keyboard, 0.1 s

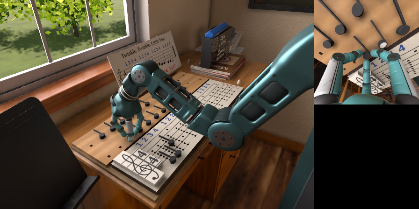R -107 482 581, 0 100 0, 96 -1 -28, 24, tips 0 -20 152, 18 10 152, -18 10 153. Base. Camera 528, -2 53 85, 100 3 0

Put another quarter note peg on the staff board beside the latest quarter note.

> f1 x2 thumb 0 2 1 index 0 0 1 middle 0 -1 2
